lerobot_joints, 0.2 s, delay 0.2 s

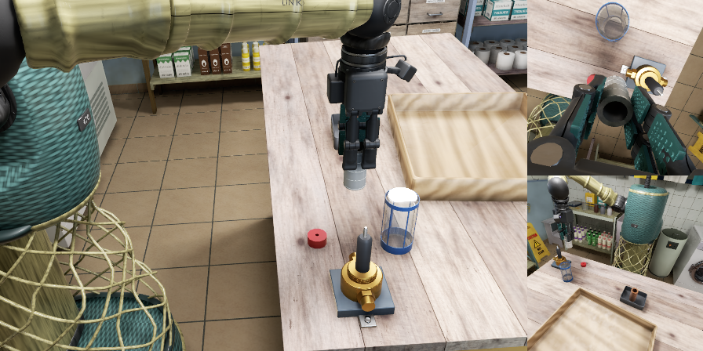R joints 130 41 52 98 -61 -78 -141, 757 -229 1099, -1 0 -100, 9 -100 0, 34. Torso joints 613. Camera 676 -892 1511, -9 82 -57, 100 7 -5
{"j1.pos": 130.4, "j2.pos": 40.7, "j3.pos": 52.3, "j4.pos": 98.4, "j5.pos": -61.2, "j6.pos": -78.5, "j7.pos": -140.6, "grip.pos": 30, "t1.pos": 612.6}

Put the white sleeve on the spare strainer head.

{"j1.pos": 130.4, "j2.pos": 45.9, "j3.pos": 50.0, "j4.pos": 96.4, "j5.pos": -64.0, "j6.pos": -79.8, "j7.pos": -147.7, "grip.pos": 25, "t1.pos": 613.9}
